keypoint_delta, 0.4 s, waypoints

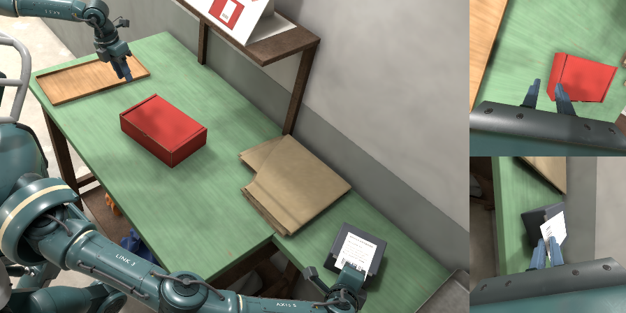R 370 897 500, 41 50 76, 24 -87 44, 9. L -253 833 1094, 30 95 -3, 73 -25 -63, 30. Base. Camera 1780, 8 72 68, 99 -11 0

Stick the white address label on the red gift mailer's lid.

R500499500503492505499508497 L500501500 B500500500
